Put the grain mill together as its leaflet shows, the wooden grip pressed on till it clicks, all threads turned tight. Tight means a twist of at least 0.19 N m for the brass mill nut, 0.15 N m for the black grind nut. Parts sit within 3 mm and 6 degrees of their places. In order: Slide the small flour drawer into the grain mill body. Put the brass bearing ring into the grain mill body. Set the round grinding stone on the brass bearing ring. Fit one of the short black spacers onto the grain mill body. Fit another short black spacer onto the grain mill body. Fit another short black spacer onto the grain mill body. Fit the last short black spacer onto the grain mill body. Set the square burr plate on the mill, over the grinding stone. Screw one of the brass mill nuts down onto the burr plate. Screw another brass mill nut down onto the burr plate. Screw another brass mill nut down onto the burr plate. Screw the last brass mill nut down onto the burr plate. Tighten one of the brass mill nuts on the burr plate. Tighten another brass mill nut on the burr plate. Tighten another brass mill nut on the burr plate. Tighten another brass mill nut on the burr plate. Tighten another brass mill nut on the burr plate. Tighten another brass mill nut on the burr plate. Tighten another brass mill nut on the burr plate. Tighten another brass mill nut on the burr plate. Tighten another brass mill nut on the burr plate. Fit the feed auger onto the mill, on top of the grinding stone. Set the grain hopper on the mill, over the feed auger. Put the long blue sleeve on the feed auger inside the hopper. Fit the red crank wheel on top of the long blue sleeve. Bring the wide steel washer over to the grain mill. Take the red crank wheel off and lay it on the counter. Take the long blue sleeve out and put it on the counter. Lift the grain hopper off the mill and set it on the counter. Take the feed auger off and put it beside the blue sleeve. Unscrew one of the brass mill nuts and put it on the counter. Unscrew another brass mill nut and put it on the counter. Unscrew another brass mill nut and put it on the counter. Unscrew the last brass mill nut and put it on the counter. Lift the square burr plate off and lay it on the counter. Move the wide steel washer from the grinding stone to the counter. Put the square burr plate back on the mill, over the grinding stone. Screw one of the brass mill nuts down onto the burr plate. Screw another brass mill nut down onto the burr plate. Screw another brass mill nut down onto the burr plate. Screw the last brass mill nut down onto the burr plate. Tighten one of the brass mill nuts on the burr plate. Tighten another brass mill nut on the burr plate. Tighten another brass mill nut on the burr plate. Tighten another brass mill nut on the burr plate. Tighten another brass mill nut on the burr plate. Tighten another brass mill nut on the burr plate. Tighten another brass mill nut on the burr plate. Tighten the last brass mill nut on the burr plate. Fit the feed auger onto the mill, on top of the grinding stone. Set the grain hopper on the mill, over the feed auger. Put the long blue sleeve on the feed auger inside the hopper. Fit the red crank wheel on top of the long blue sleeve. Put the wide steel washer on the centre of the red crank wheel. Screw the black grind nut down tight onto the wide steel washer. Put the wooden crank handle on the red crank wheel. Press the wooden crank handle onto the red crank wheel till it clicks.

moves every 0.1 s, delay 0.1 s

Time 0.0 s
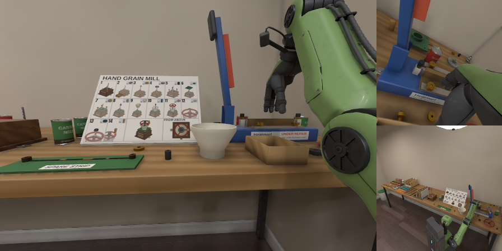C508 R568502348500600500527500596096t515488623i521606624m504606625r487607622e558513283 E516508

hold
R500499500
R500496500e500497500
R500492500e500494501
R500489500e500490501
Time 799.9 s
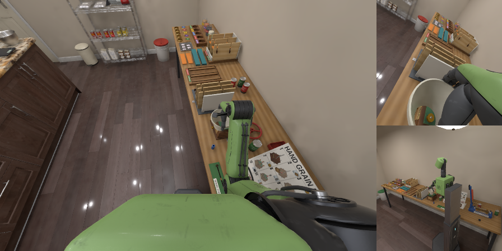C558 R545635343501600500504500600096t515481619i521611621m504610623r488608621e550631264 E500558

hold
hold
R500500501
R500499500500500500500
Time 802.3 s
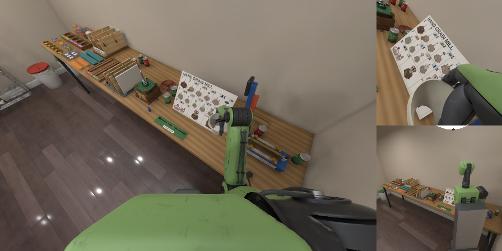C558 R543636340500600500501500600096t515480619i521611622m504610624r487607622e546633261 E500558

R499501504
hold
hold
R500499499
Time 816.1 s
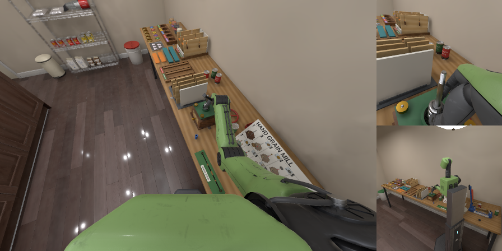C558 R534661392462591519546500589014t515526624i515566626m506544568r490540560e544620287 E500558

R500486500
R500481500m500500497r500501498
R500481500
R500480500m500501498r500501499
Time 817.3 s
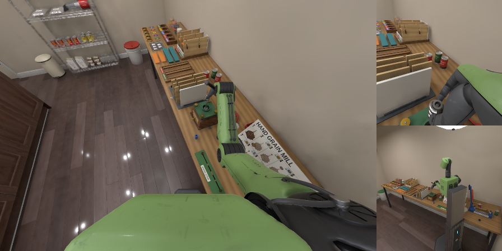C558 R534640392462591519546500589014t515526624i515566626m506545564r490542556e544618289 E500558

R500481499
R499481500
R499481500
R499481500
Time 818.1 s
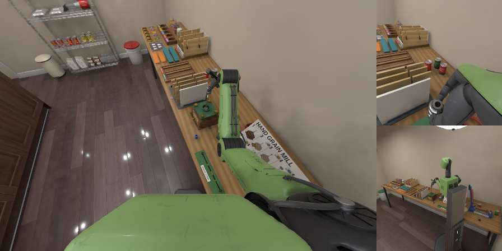C558 R534626392462591519546500589014t515526624i515566626m506545564r490542556e544614294 E500558

hold
hold
Rt503512498m500500499r500501499
R499500499
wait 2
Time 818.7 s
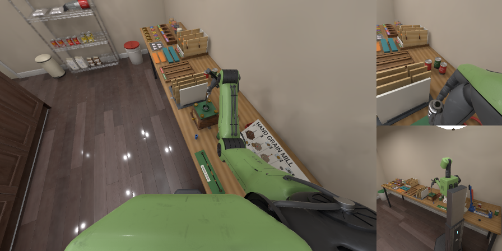C558 R534626392462591519546500589014t516526625i515566626m506545563r490543556e544614294 E500558

hold
R499493495t500512497
R497491488500499500500
R495507479500498500500
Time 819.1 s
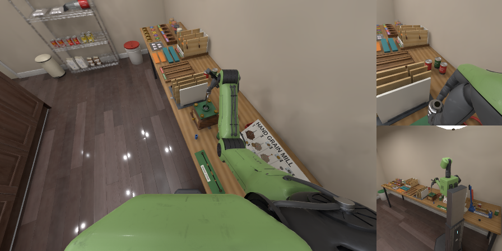C558 R533625391462591519546500589014t516526625i515566626m506545563r490543555e544615293 E500558

R493528470500498500500
R493538465500498500500
R493537463500498500500
R494535462500498500500
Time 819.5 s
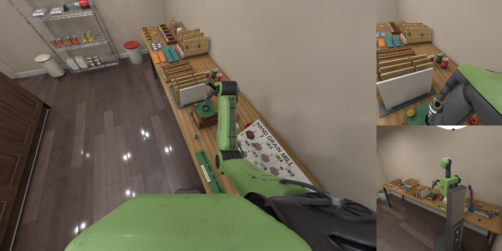C558 R531634380462591518543500590014t515526625i515566626m506545563r490543555e542623282 E500558

R494533460500498500500
R494531457
R495529455500499500500
R496527454500499500500
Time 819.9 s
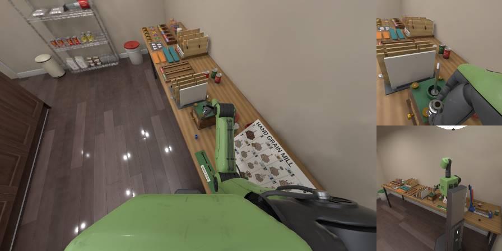C558 R529648363461591517541500591014t515526625i515566626m506545563r490543555e540632263 E500558

R496527456
R497534464
R498542475
R499547487
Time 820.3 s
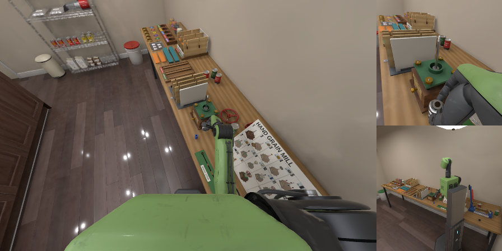C558 R528660345461590517540500591014t515526625i515566626m506545563r490543555e539635243 E500558

R499546495500501500500
R500539499
R501530499
R501516500
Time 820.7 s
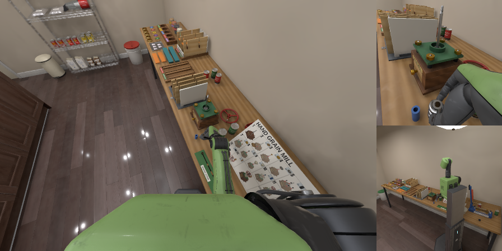C558 R528681341461591518541500591014t515526625i515566626m506545563r490543555e539635236 E500558

hold
hold
hold
R500500500
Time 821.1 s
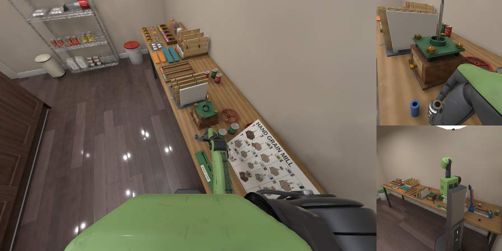C558 R528683342462591518541500591014t515526625i515566626m506545563r490543555e539635237 E500558

R500501500
R500508500
R500515500
R499517499
R499515500
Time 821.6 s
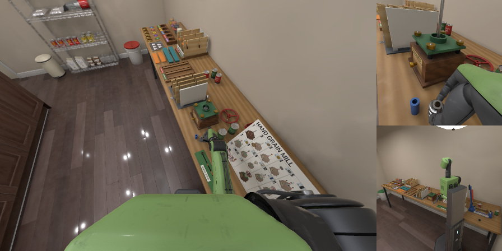C558 R528687342462591518541500591014t515526625i515566626m506545563r490543555e540635237 E500558

R500509500
R501503500500501500500
hold
hold
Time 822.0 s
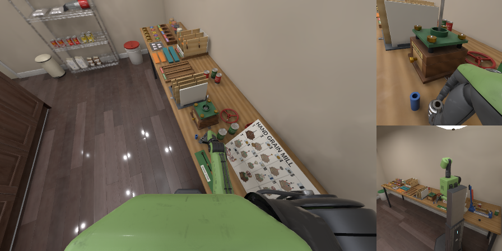C558 R528691342462591518542500591014t515526625i515566626m506545563r490543555e540635238 E500558

Rt501509498i502491498
R500499500t500503499i500497499
R500498500500500500500t500499500i500501500
R499495500t500498500i500502500
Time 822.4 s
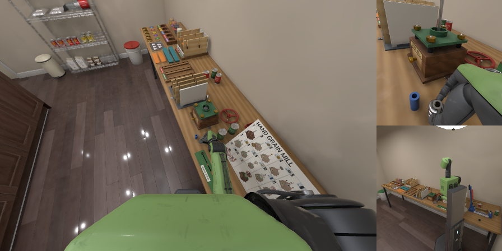C558 R528691342461591518542500591016t515525625i515568626m506545563r490543555e540635238 E500558

R499484500t500497500i500503500
R500473500t500496500i500504500
R500461501500499500500t500491500i500509500m500499505r500498504
R500455504t500493500i500507500m500499506r500497506
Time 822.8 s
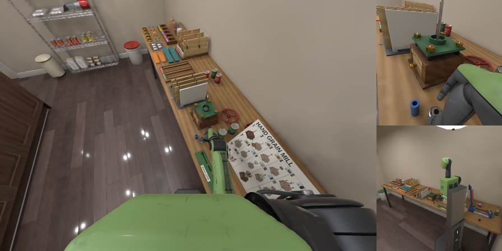C558 R528683342461590518542500591021t515522625i515571626m506545563r490543556e539635237 E500558

R500458517503499499500m500500506r500498508
R501468530506499499500m500500506
R501481542508499499500m500500505r500500504
R502492548509500499500m500499504
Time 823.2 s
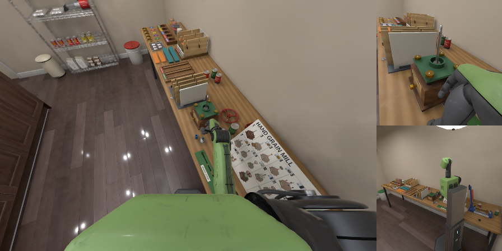C558 R528667351462590523540494591030t515516625i515577626m506544571r490541564e539635242 E500558

R503496548510500498500m500500502r500500502
R504495544509500498500
R504494536508500499500
R503495527507500499500
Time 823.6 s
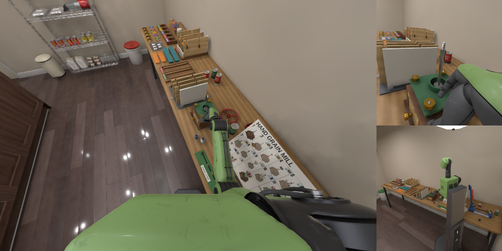C558 R529664370464587534540482590030t515516625i515577626m506544574r490540566e540633257 E500558

R502497514
R502499505
hold
hold
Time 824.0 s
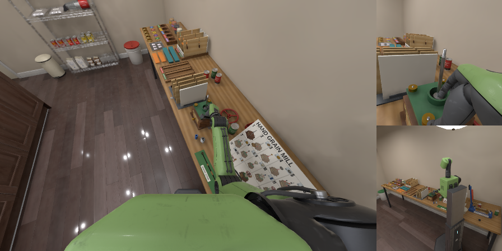C558 R530663376464586538540477589030t515516625i515577626m506544574r490541566e541632262 E500558

R500500501t500505500i500494500
R501501503t500513500i500487500
R501502505500501501500i500487500
R502502505t500512500i500492500
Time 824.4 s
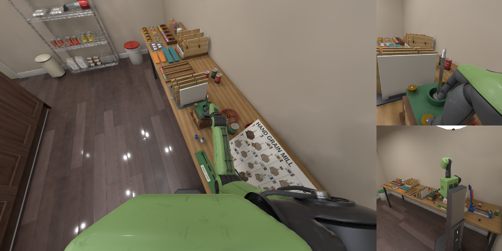C558 R530664377464585538540477589018t515524625i515569626m506544574r490541566e541632263 E500558

R502502506t500504500i500494500
R502502507t500504500
R503502508t500503499i501494499
R503502509i500499499
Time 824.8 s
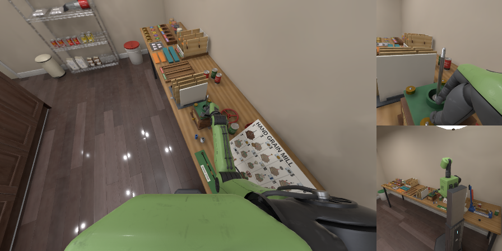C558 R531664380464585538541477588006t515531625i515561626m506544574r490541566e542631265 E500558

R503502509500500500500t500501500
R503502508
R502502507
R502502506500500500500
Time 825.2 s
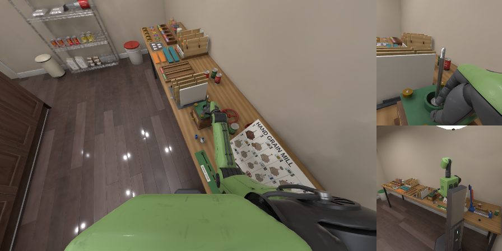C558 R532666383465585538541477588004t515533625i516560625m506544574r490541566e543629269 E500558

R502501505
R501501503
R500503502
R500506501
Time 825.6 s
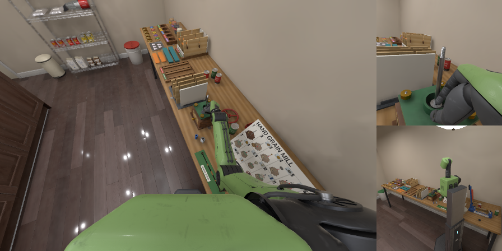C558 R532666385465585538541477588004t515533625i516561625m506544574r490541566e543629271 E500558

R500506500
R500505500
R500504500
R500503500
